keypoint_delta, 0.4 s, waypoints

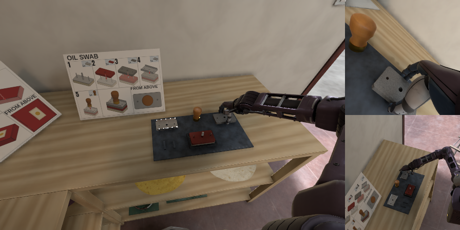R 247 517 481, 0 100 0, -15 0 99, 55, tips 13 4 105, 20 71 106, 5 72 105, -8 34 55, -18 33 50. Camera 542, 0 72 69, 100 0 0

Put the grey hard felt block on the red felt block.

R500500500497500518503500482t501518499i499493500m500491499r500500497l500500498
